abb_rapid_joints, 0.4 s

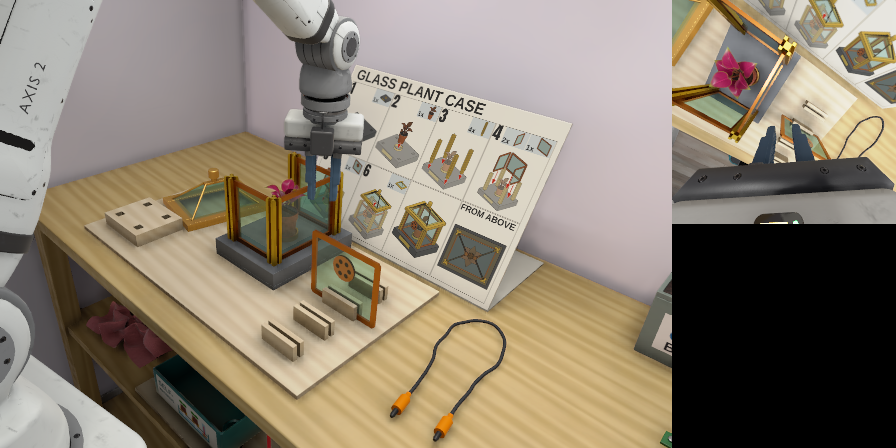R joints 0 27 101 0 52 -30, 590 0 178, 0 0 -100, 49 -87 0, 22. Torso joints 449. Camera -45 -438 563, 73 47 -50, 56 -83 4
MoveAbsJ [0.1,26.8,101.2,0.2,51.8,-29.7], vmax, fine, tool0;
g_MoveTo 22.4;
Set_torso [449.4];

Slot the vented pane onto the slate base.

MoveAbsJ [2.9,25.6,104.0,0.3,50.4,-50.4], vmax, fine, tool0;
